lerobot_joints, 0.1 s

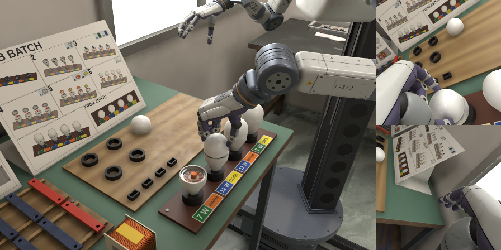R joints 10 30 -32 133 15 -67 22, 464 -83 988, 30 16 -94, 83 44 34, 96, tips 15 -12 123, 21 106 124, 4 106 125, -13 107 122, -28 104 102. L joints -24 57 25 106 75 -61 -24, 426 475 937, 0 0 -100, -93 37 0, 29, tips 15 -16 124, 15 -75 126, 6 -45 63, -10 -42 56, -22 -42 50. Torso joints 783. Base. Camera 489 1061 1358, 0 -84 -55, -100 -1 1
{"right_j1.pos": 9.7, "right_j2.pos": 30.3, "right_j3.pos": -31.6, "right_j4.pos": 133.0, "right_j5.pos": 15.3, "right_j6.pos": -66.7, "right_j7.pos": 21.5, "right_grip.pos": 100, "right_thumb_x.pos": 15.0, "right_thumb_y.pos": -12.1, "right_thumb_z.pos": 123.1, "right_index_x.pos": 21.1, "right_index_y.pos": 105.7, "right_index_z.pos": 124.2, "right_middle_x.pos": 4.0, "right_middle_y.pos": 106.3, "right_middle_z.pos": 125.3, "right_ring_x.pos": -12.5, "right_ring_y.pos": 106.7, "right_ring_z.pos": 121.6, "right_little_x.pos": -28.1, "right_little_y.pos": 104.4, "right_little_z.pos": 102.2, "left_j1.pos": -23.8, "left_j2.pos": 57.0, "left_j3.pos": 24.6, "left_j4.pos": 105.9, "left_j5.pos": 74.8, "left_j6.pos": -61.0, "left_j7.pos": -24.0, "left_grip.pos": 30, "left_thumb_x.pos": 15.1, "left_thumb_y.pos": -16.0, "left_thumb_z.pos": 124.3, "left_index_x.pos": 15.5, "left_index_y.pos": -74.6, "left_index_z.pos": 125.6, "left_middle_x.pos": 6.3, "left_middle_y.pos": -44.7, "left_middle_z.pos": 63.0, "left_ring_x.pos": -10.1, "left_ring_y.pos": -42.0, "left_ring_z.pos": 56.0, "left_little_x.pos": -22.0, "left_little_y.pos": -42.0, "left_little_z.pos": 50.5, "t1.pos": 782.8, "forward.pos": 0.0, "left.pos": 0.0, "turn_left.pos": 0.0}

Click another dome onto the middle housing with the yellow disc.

{"right_j1.pos": 9.8, "right_j2.pos": 30.2, "right_j3.pos": -31.6, "right_j4.pos": 132.9, "right_j5.pos": 15.3, "right_j6.pos": -66.7, "right_j7.pos": 21.5, "right_grip.pos": 100, "right_thumb_x.pos": 14.9, "right_thumb_y.pos": -12.0, "right_thumb_z.pos": 123.1, "right_index_x.pos": 21.1, "right_index_y.pos": 105.6, "right_index_z.pos": 124.3, "right_middle_x.pos": 3.9, "right_middle_y.pos": 106.3, "right_middle_z.pos": 125.3, "right_ring_x.pos": -12.6, "right_ring_y.pos": 106.7, "right_ring_z.pos": 121.6, "right_little_x.pos": -28.1, "right_little_y.pos": 104.3, "right_little_z.pos": 102.2, "left_j1.pos": -23.3, "left_j2.pos": 56.4, "left_j3.pos": 23.1, "left_j4.pos": 104.9, "left_j5.pos": 74.3, "left_j6.pos": -59.9, "left_j7.pos": -24.8, "left_grip.pos": 15, "left_thumb_x.pos": 16.0, "left_thumb_y.pos": -33.7, "left_thumb_z.pos": 121.5, "left_index_x.pos": 16.9, "left_index_y.pos": -58.4, "left_index_z.pos": 122.2, "left_middle_x.pos": 6.4, "left_middle_y.pos": -44.7, "left_middle_z.pos": 62.9, "left_ring_x.pos": -10.6, "left_ring_y.pos": -41.5, "left_ring_z.pos": 56.8, "left_little_x.pos": -21.3, "left_little_y.pos": -41.2, "left_little_z.pos": 50.8, "t1.pos": 782.7, "forward.pos": 0.1, "left.pos": -0.1, "turn_left.pos": 0.0}
